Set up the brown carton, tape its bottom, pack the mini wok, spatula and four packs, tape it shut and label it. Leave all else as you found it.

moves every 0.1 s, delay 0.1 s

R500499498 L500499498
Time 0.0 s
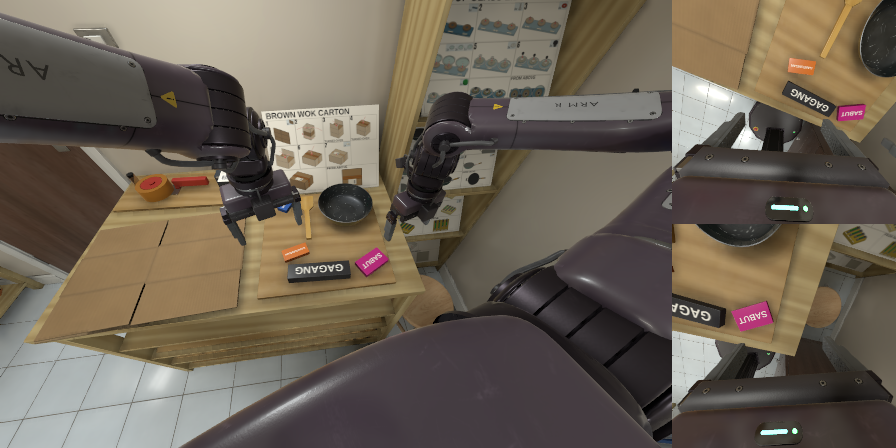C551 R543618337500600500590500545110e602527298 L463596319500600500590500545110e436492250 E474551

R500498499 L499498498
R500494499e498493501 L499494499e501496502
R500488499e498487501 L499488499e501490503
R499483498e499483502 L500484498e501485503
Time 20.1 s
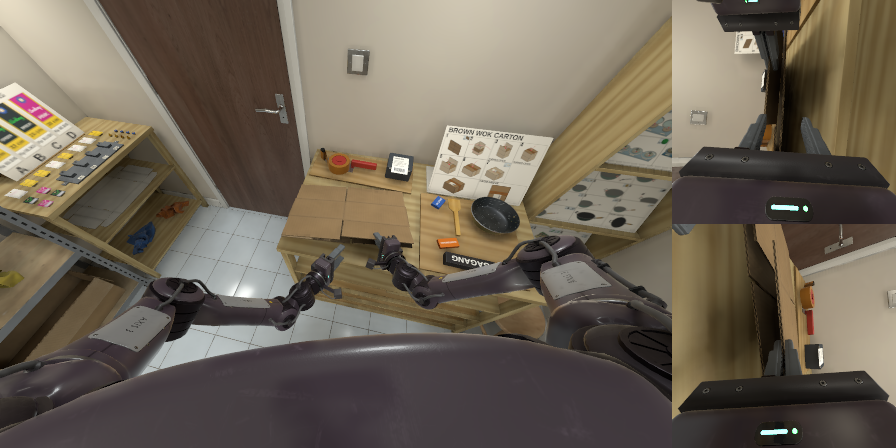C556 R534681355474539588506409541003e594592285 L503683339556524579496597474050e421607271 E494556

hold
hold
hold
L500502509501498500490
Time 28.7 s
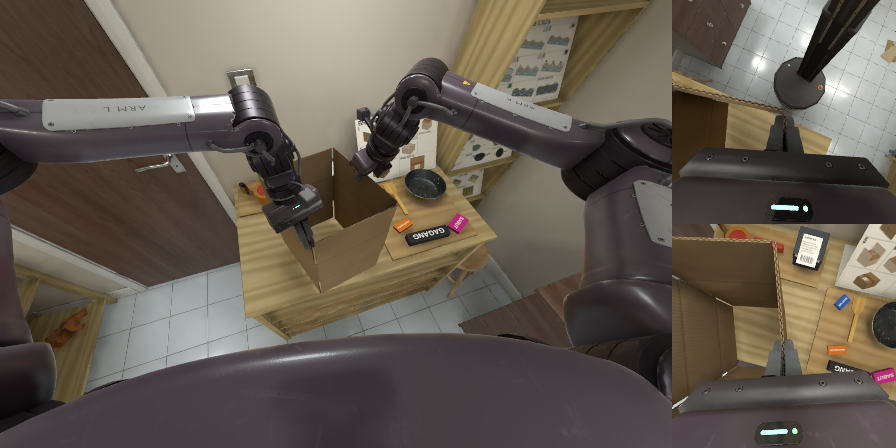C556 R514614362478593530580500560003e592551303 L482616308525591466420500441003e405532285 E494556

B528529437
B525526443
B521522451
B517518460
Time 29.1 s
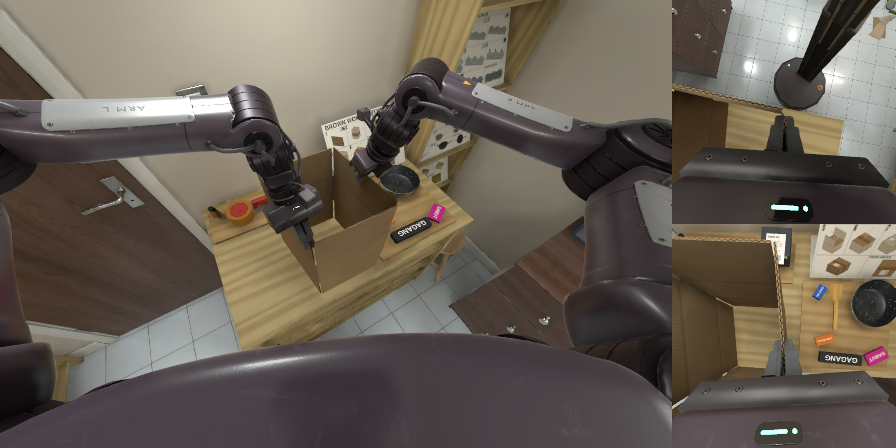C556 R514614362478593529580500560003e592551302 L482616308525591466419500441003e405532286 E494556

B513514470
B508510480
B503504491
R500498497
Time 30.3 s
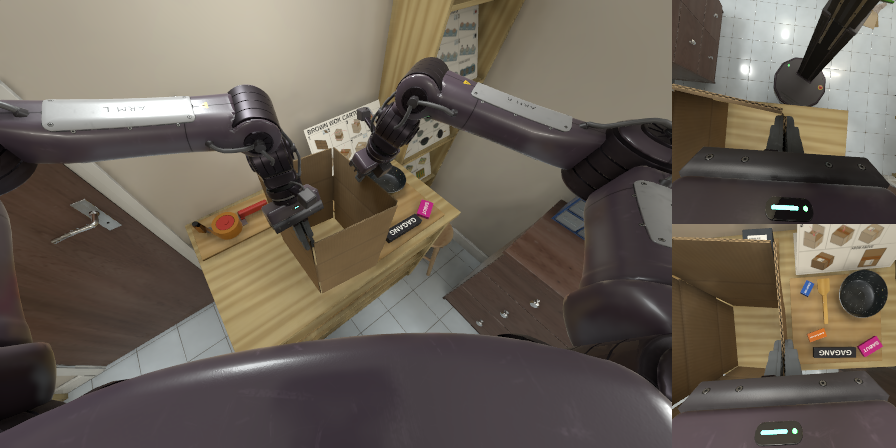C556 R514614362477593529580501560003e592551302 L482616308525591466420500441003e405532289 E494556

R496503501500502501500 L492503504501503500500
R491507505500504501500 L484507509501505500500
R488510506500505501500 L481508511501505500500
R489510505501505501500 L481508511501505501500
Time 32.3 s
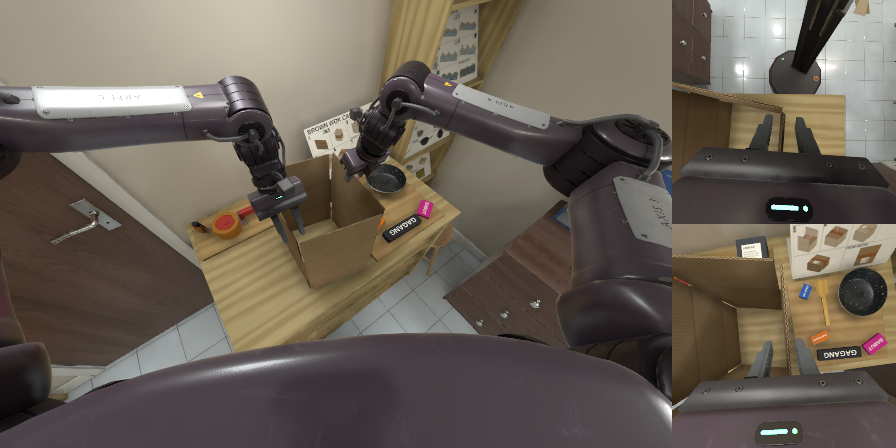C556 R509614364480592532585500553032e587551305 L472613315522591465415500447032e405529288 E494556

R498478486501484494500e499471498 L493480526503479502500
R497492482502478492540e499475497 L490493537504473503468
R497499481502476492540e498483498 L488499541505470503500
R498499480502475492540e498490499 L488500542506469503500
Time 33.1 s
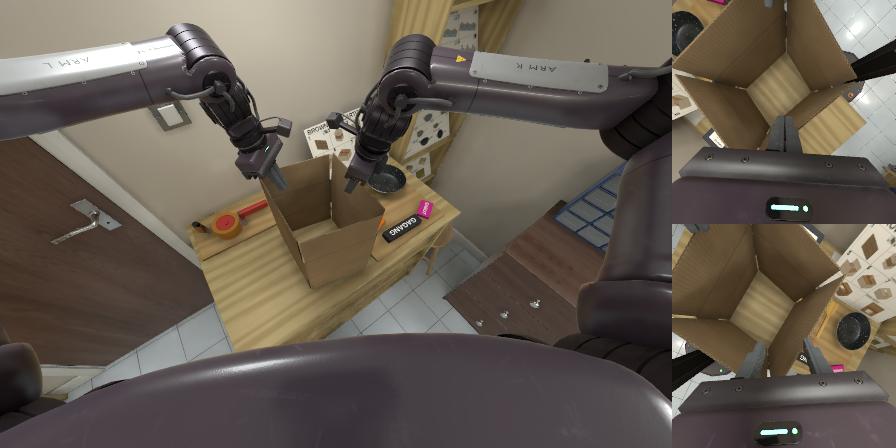C556 R508606349482595526533481593062e588532302 L463606347527596501481506402000e401527285 E494556

R498505479502475492540 L486505541507470503500
R498505480503475492534 L486506541506470504500
R498505480503475492500 L487505540506469504500
R499506479502476492500e492492501 L486505539506469504500
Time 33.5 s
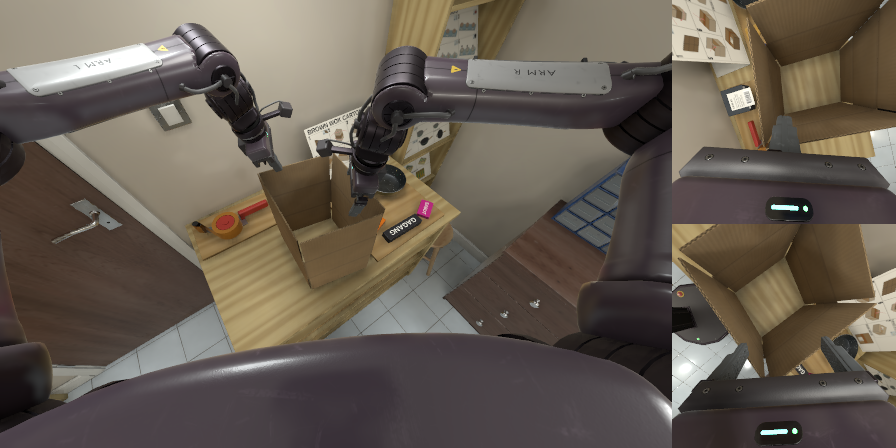C556 R507608340485596523493476597110e587530302 L457608366517596520528515405000e404530288 E494556

R499506478502476491500e490484500 L485505538506470504500
R498504480503477492500e488485500 L486505535506472503500
R499502488501486495500e493492500 L492502520504483502500
R500501495 L498500505
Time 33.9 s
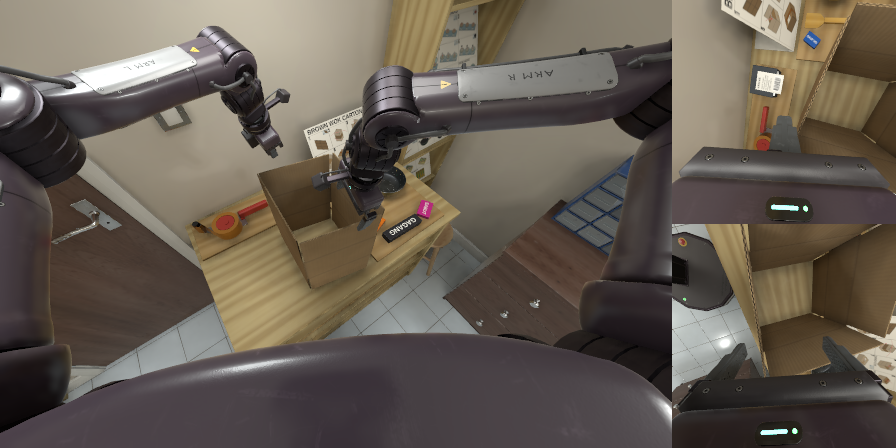C556 R506611332489597522457475587110e584524302 L451611383501595532564524427000e414534294 E494556

hold
L500499498501500500500
hold
hold
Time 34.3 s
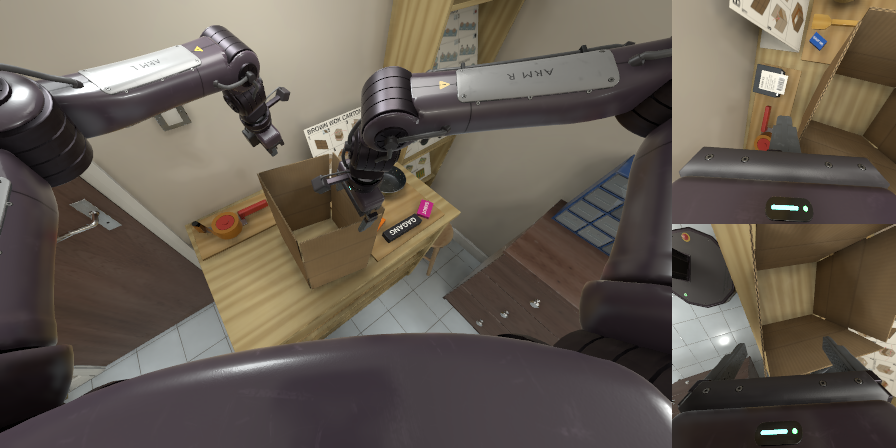C556 R506611332489597521456476586110e583524302 L450610383500594533565525428000e416534295 E494556

hold
R500499499
L501499498
R501499499 L502499498
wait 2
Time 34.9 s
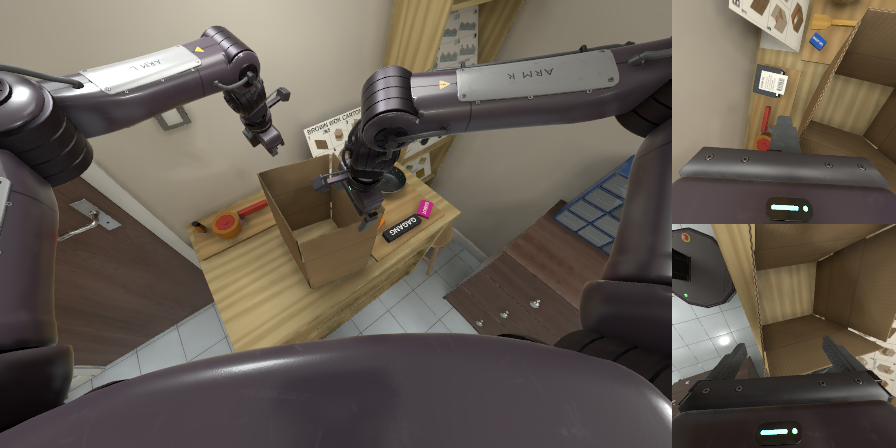C556 R506611332489597521456476587110e583524301 L451610383500594533565525428000e416534295 E494556

L500500498
hold
R499509499 L499506499
R499526501501499500500 L499518499
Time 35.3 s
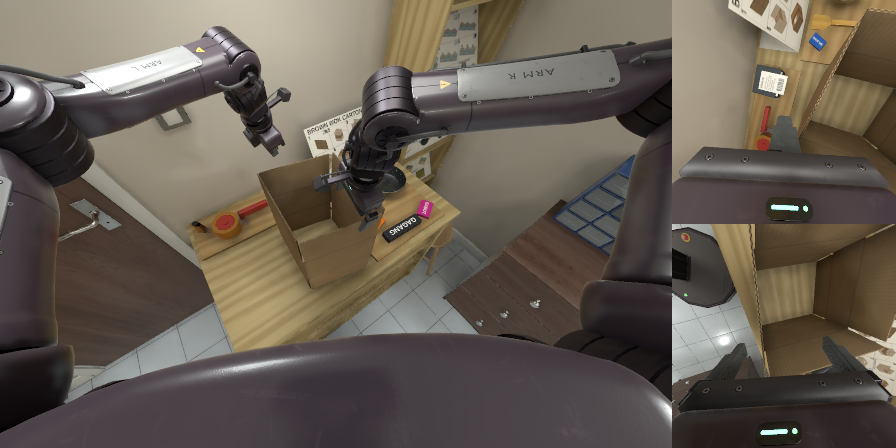C556 R506611332489597521456476587110e583524302 L451611384500594533565525428000e416534295 E494556

R499528502 L498527499
R499514501 L498529500e506514505
R497501505 L501521494
R492496513 L507505483500500500500
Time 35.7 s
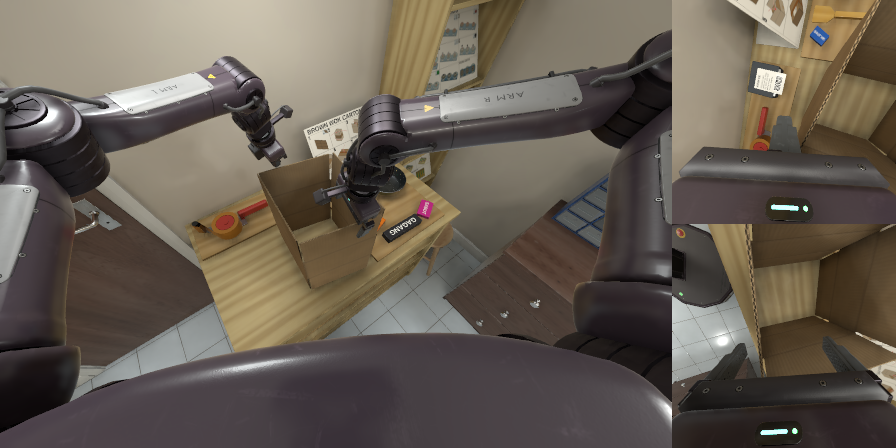C556 R506620333489597522455476586110e582528303 L450623383500594533565525428000e416539296 E494556

R488496520 L511498475
R486499522 L513498473
R486503524e481502507 L512503474
R487507524e480503507 L512507476
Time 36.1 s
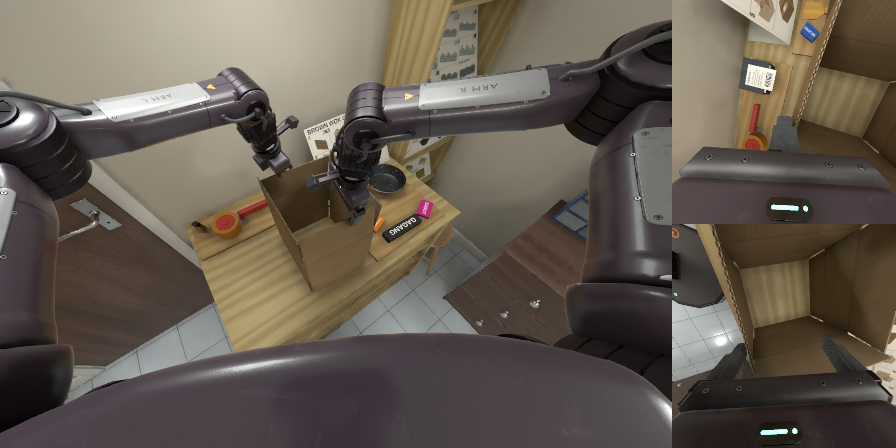C556 R501620343489597522455476586110e576529306 L455623374500594533565525428000e412539294 E494556

R489511523 L512511477
R490515522 L512515477
R492517519 L510519478
R493516515 L508522481e502508502
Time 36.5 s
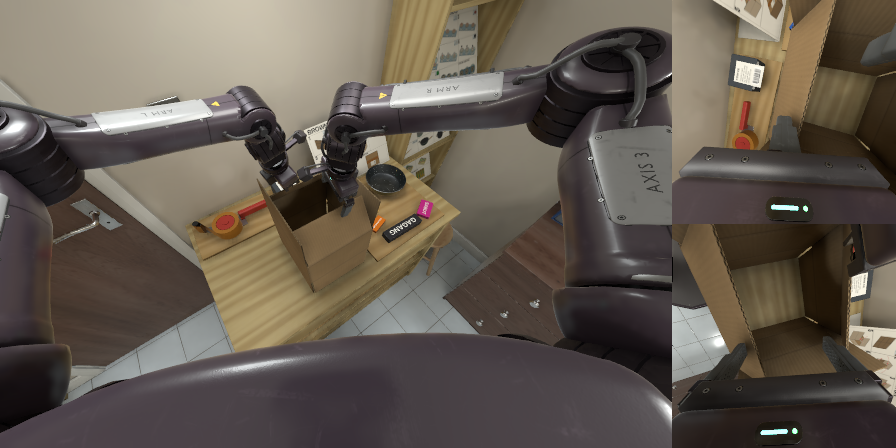C556 R496625353489597521455477586110e568531310 L461628365500594534565525428000e409540293 E494556

R494517511500500500500 L506524484
R495519509497500499500 L504525487
R496522508494500497500 L502521490
R497525507492500495500 L500513495
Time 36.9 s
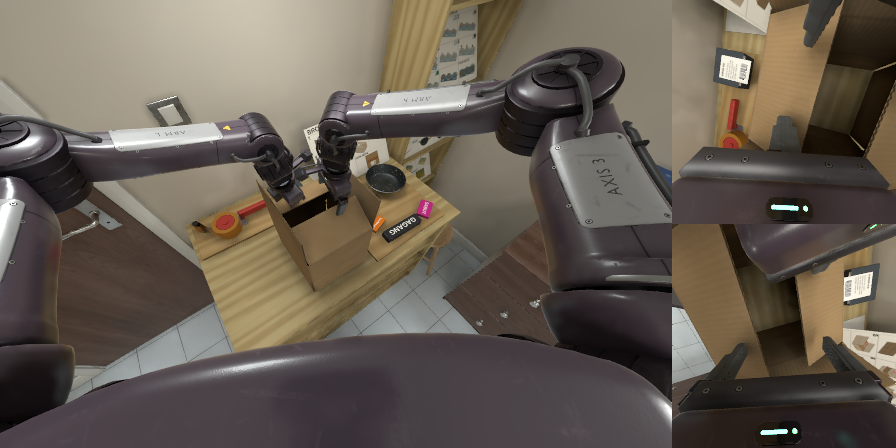C556 R493632359491598517455481587110e561536312 L463637359500594533565525428000e408544294 E494556

R498523505492500495500 L499507498
R499517502494500496500
R500514501496500497500
R501513500497500498500 L499501499
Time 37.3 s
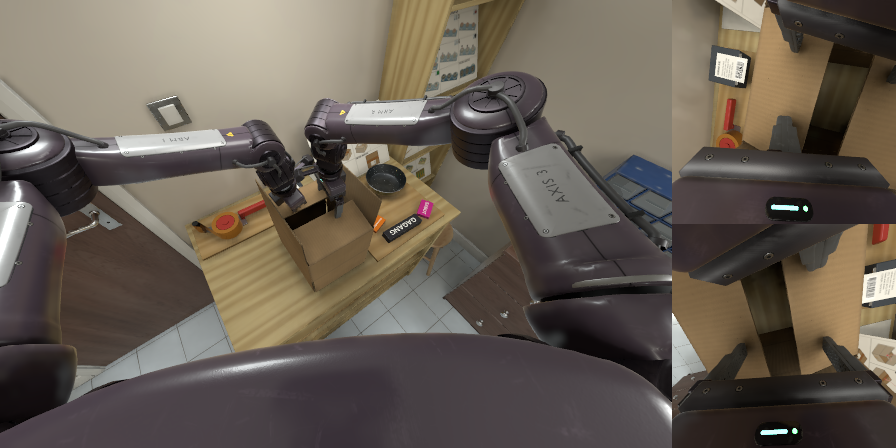C556 R492640361497600505454494589110e548542313 L464639358501594533565525428000e409546294 E494556

R501513499497500498500
R501515499
R501513498499500499500
R501508498
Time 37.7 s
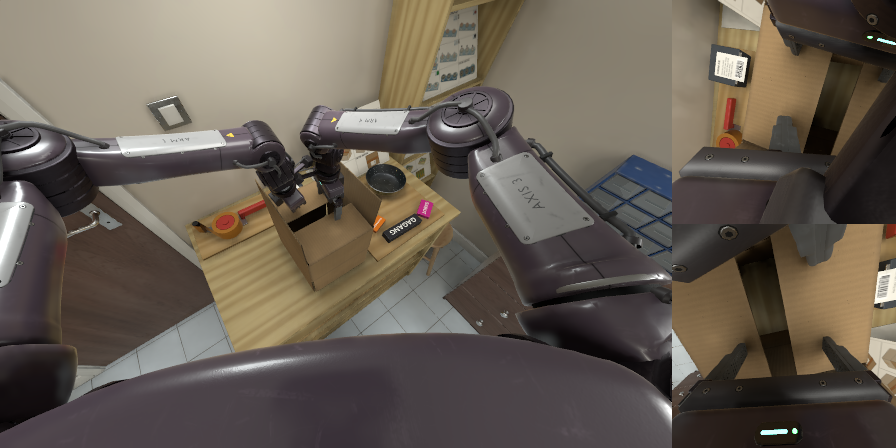C556 R492645362500600501454499589109e542546313 L464639358500594533565525428000e409546294 E494556

hold
hold
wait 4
L500499500
hold
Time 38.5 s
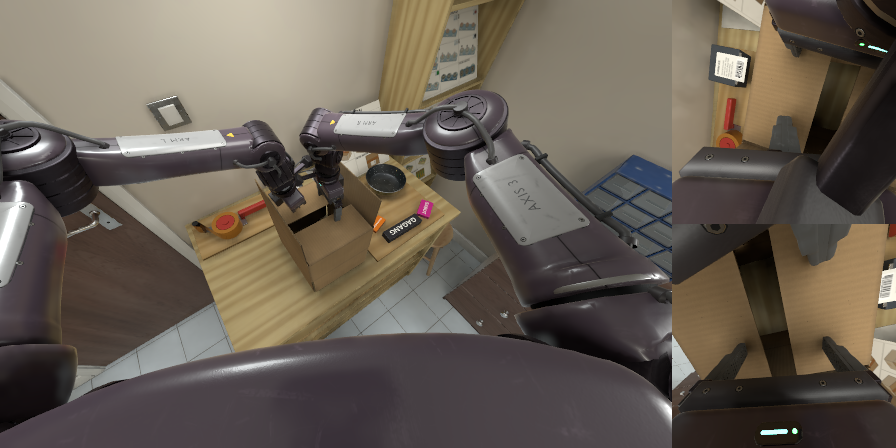C556 R491646361500600501454499589109e541547312 L464639358500594533565525428000e409546294 E494556

hold
L501500499
L500489499
L499471498
L499458498
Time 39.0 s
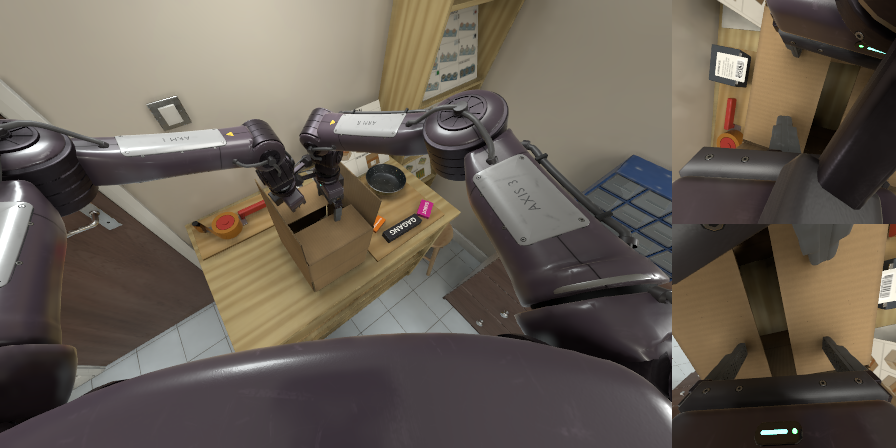C556 R491646361500600501454499589109e541547312 L463638358500595533565525428000e408545294 E494556

L498455498e500477497
L497456494499500501500e497476494
L497459488499502501500e494480492
L494468478498505501500e488485489
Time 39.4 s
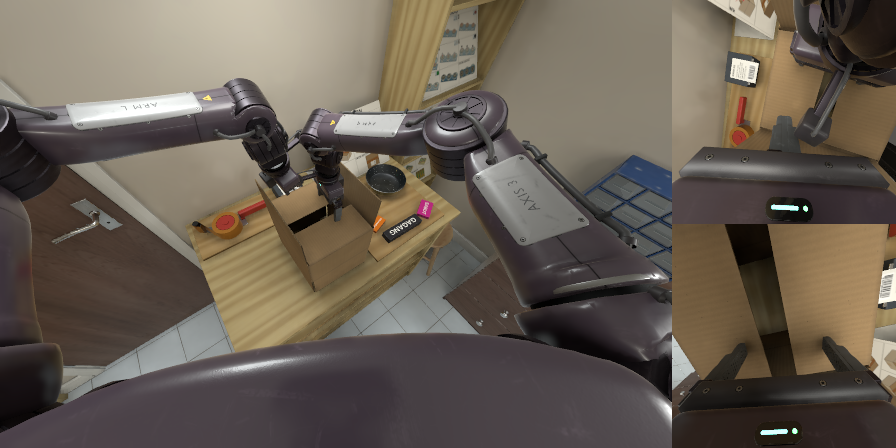C556 R491646361500600501454499589109e541548312 L462619357500595533565525428000e406535291 E494556

L490482466497509502500e482484484
L488492458497511503500e483477480
L487497455496511503500e484479479
L490503456496510503500e484491483
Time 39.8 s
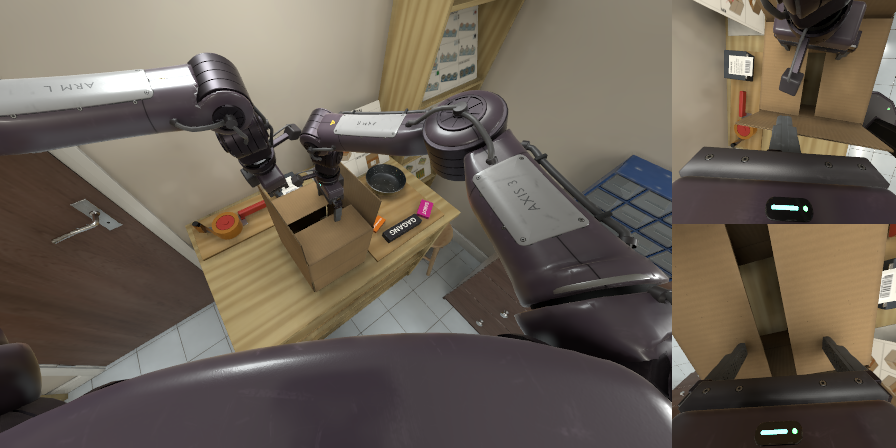C556 R492646362500600501454499589109e541548312 L458609341501596529553524419000e396524281 E494556

L494511459497509502500e486502488
L501522466497507502500e491508497
L508532476e501512508
L517528490499501500500
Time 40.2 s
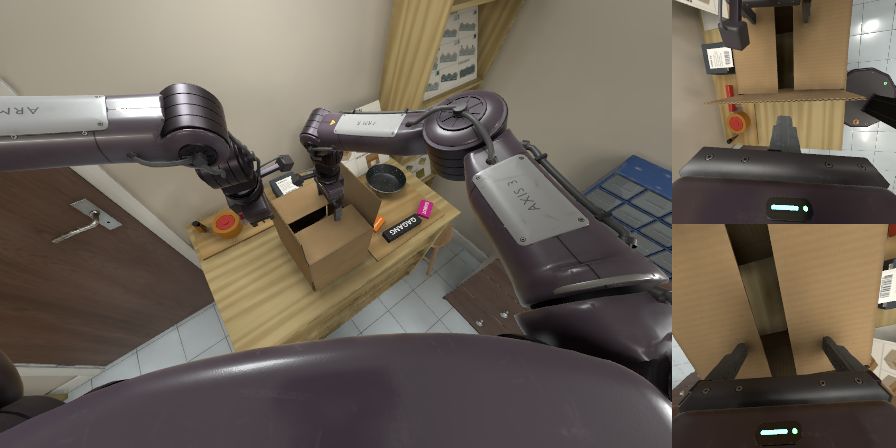C556 R492646362500600501454499589109e541548313 L456616325501597525542522412000e393527279 E494556

L525511506
L529502516
L528506518
L527512517501500499500
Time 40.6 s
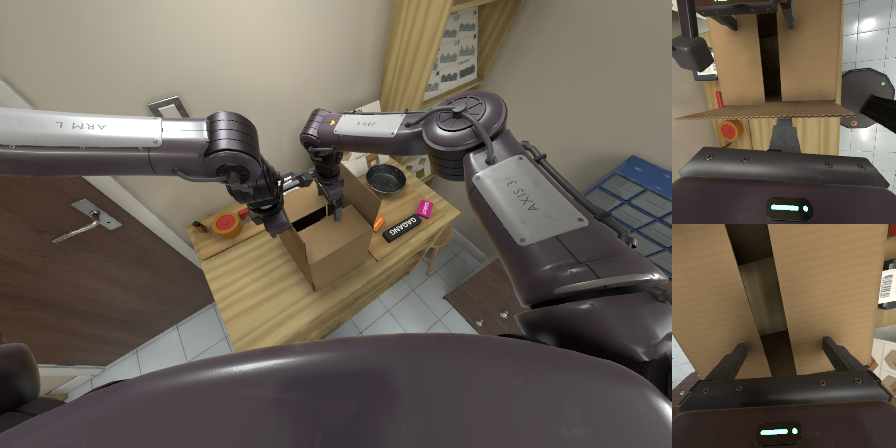C556 R492646362500600501454499589109e541548313 L465621327501597524542521412000e400528285 E494556

R500502497 L524517515503500497500
L521520513505500493500
L516521511508500489500
L511523507509500486500
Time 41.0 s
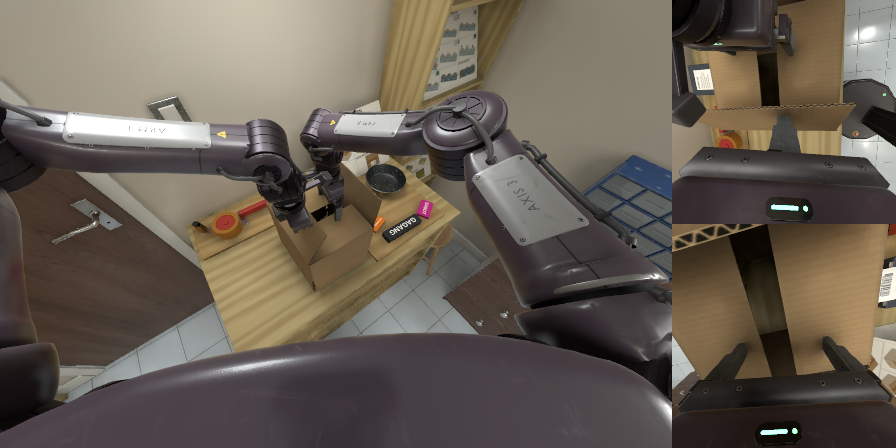C556 R492646362500600501454499589109e541548312 L475628334506596528543523412000e407534291 E494556

L506524504509501485500
L503523501510501486500
L500521499510500487500
L499518498508500488500
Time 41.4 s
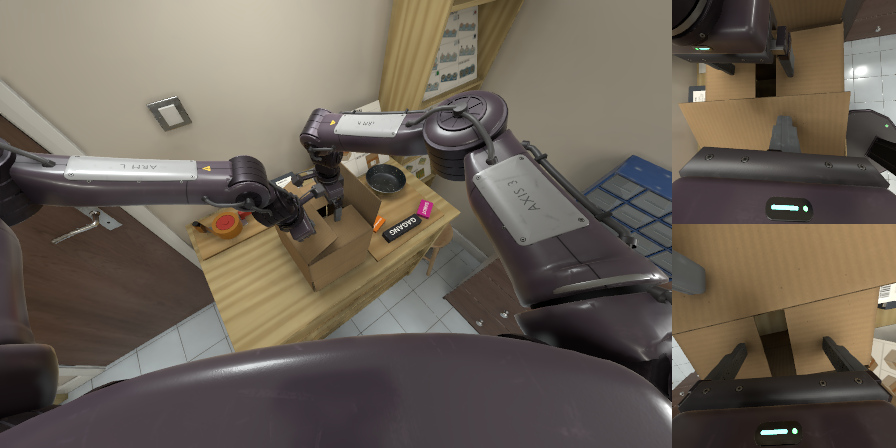C556 R491646362500600501454499589110e541548313 L480637337526587541547526416000e397545287 E494556

L499516498506500490500
L499512498504500494500
L499507498
hold
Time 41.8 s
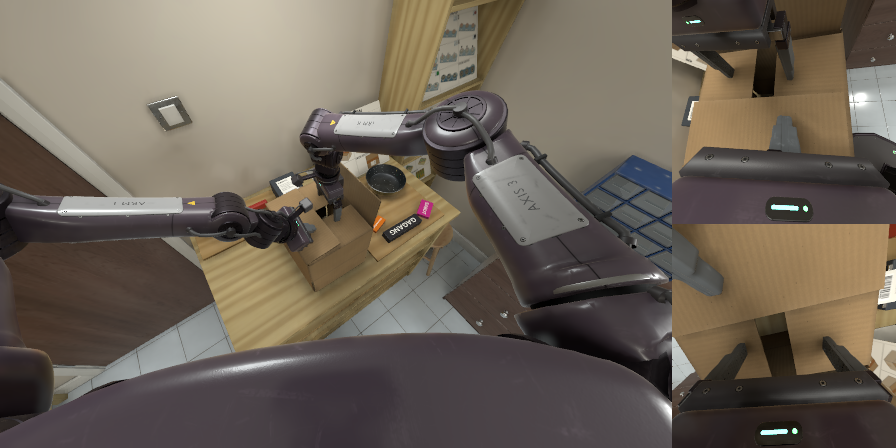C556 R491646362500600501454499589110e542548313 L480643338539577550552527419000e389553280 E494556

hold
R503481499
R504459499
R503449499e504469497
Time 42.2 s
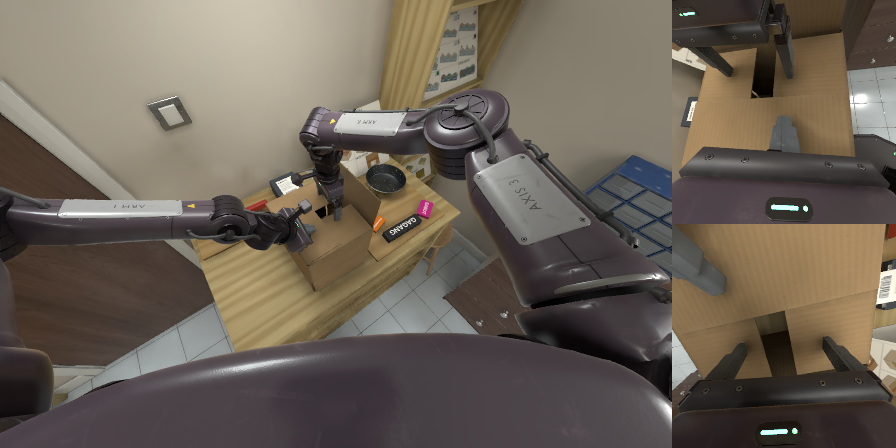C556 R492643361500600501454499589110e542546312 L480644337539577550552527419000e389553280 E494556

R503449498499500500465
R503449499
R504452501500502502500e502471493
R507464507499509508500
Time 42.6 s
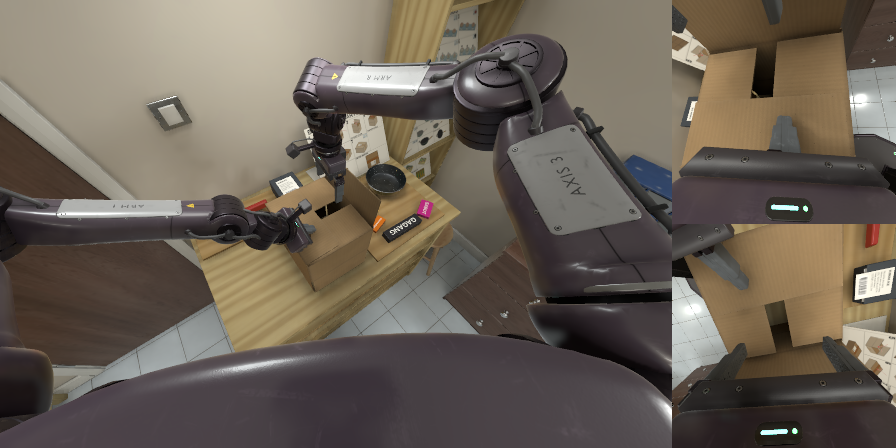C556 R492620362500600500454500589110e545532311 L480643337539577550552527419000e389553280 E494556

R510477512497516515500
R512489517497520519500
R514495519497522521500
R513497519497522521500
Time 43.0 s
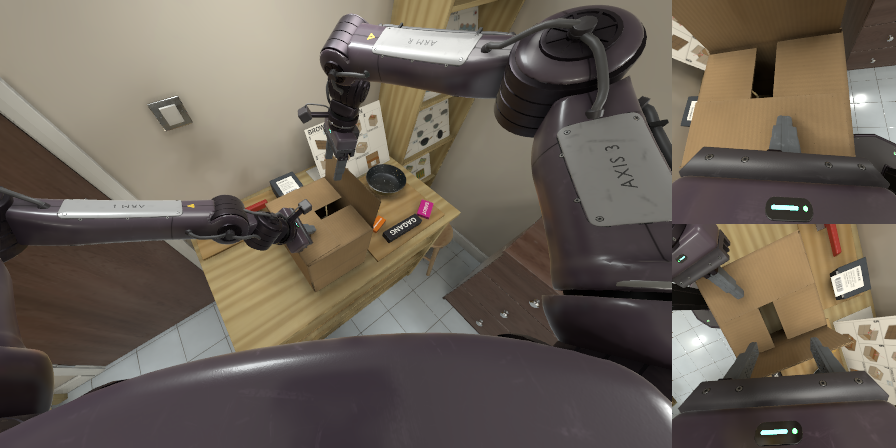C556 R496609367480598500475495597075e558529310 L480644337539577550552527419000e389553280 E494556

R512498519497522520500
R511505518497521520500
R509515516498518517500
R506531509499510510500
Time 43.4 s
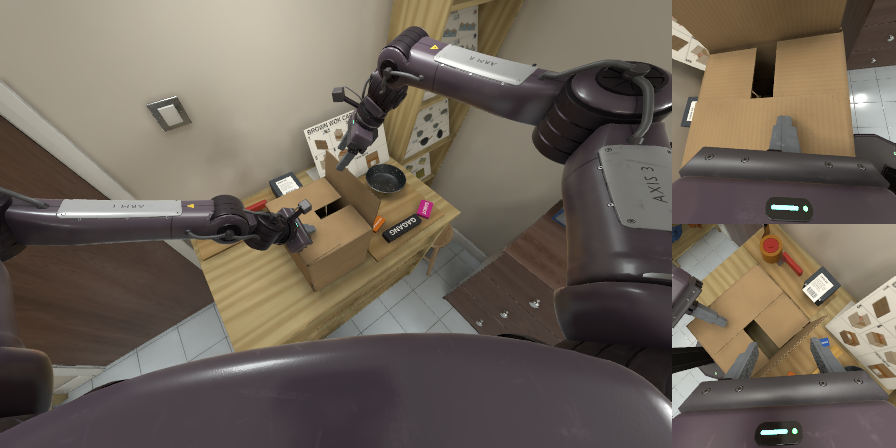C556 R501609376452587507510498599075e577540309 L480644337539577550552527419000e389553280 E494556

R500540501
R486523490501501501500
R474502481
R470497477
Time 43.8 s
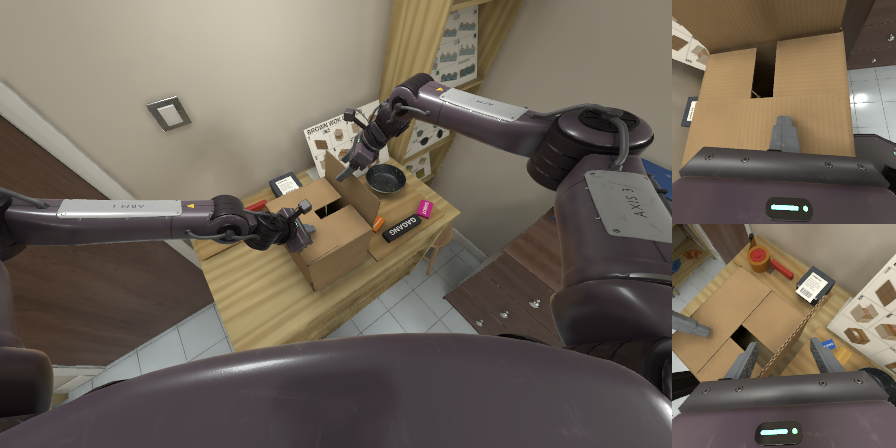C556 R499622377445583511519500598075e581550308 L480644337539577550552527419000e388553279 E494556

R469503477
R470510477
R472517478
R475525480 L500502500
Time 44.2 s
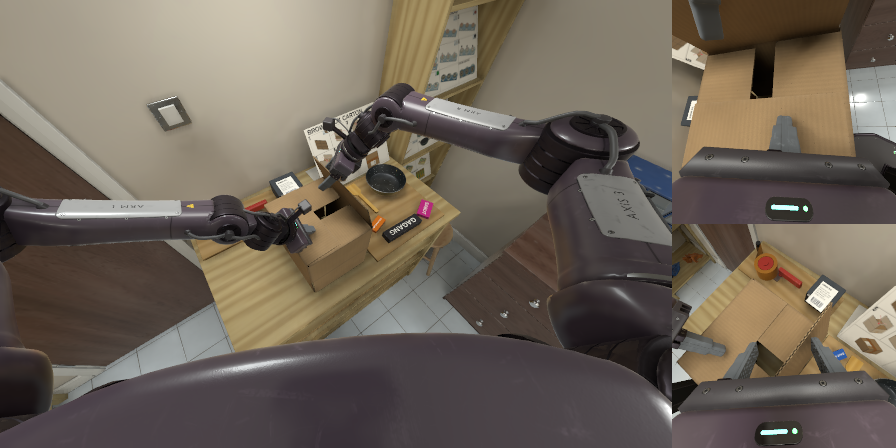C556 R487623369445582513521499598076e579553309 L479644337539577550552527419000e389553280 E494556

R480531483e484513505
R486536487
R491538491
R496534495
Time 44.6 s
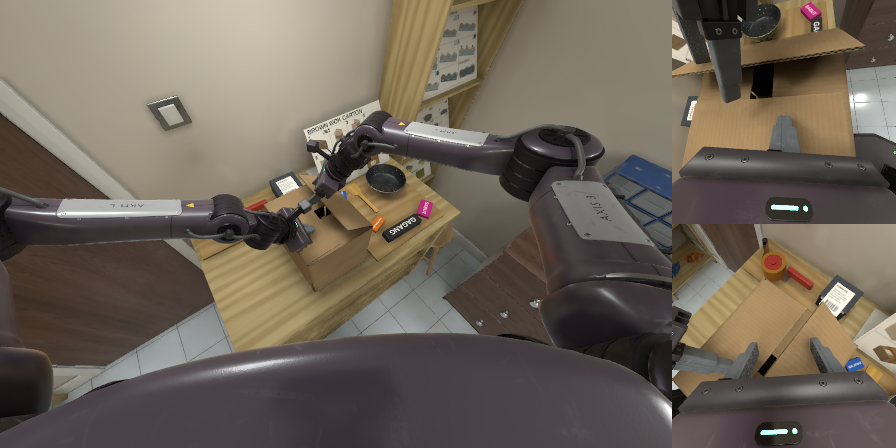C556 R477634363444582513520498598075e575558310 L479643338539577550552527419000e389553280 E494556

R500525498
R502514499499500499500
hold
hold
